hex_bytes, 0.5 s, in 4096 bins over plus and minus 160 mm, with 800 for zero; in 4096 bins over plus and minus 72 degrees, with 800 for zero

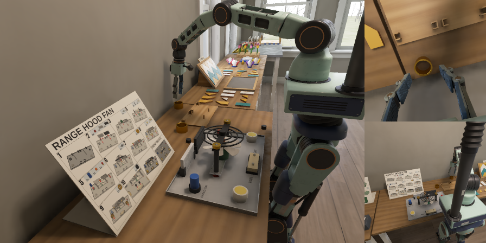R -47 437 1301, -9 100 2, -36 -1 -93, 74. Base. Camera 535, -2 44 90, 100 5 0

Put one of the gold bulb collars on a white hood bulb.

8037D694D8057F67F7770800800800
